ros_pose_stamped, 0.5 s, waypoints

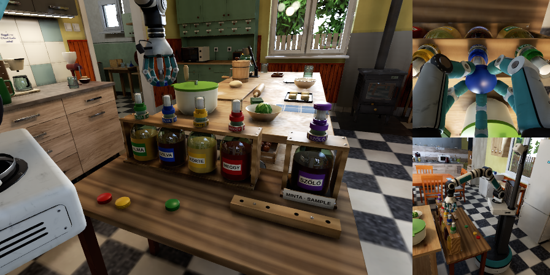R 604 318 359, 0 0 -100, 55 83 0, 39, tips 0 -28 145, 26 -8 145, 16 22 146, -16 22 146, -26 -8 146. Base. Camera 117 -390 491, 65 65 -40, 69 -72 -3
pose: {position: {x: 0.6044, y: 0.3181, z: 0.3594}, orientation: {x: -0.288, y: -0.958, z: -0.001, w: 0.002}}
gripper: {position: 0.0387}
thumb: {thumb_x: 0.0000, thumb_y: -0.0277, thumb_z: 0.1452}
index: {index_x: 0.0264, index_y: -0.0083, index_z: 0.1453}
middle: {middle_x: 0.0156, middle_y: 0.0222, middle_z: 0.1460}
ring: {ring_x: -0.0157, ring_y: 0.0222, ring_z: 0.1458}
little: {little_x: -0.0263, little_y: -0.0082, little_z: 0.1455}
base: {forward: 0.0000, left: 0.0000, turn_left: 0.000}

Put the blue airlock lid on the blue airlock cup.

pose: {position: {x: 0.6190, y: 0.3154, z: 0.3601}, orientation: {x: -0.288, y: -0.958, z: -0.002, w: 0.000}}
gripper: {position: 0.0241}
thumb: {thumb_x: 0.0000, thumb_y: 0.0112, thumb_z: 0.1156}
index: {index_x: -0.0216, index_y: 0.0066, index_z: 0.0993}
middle: {middle_x: -0.0144, middle_y: -0.0218, middle_z: 0.0950}
ring: {ring_x: 0.0146, ring_y: -0.0202, ring_z: 0.0964}
little: {little_x: 0.0227, little_y: 0.0078, little_z: 0.0985}
base: {forward: 0.0000, left: -0.0001, turn_left: 0.000}
